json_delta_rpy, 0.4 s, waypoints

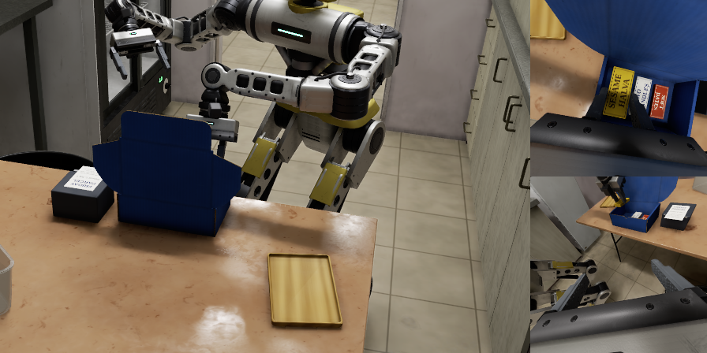R 287 -332 838, 33 78 -53, 91 -40 -3, 110. L 516 64 767, 41 21 -89, 42 -91 -1, 38. Base. Camera 1599 925 1518, -74 -48 -48, -57 82 6

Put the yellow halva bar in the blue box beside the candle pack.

{"right": {"position": {"x": -0.2, "y": 0.1, "z": 0.1}}, "left": {"position": {"x": 3.9, "y": -9.8, "z": 1.0}, "rotation": {"roll": -0.5, "pitch": 0.0, "yaw": -1.0}, "grip": 0.33}, "base": {"forward": -0.2, "left": 0.0, "turn_left": 0.0}}
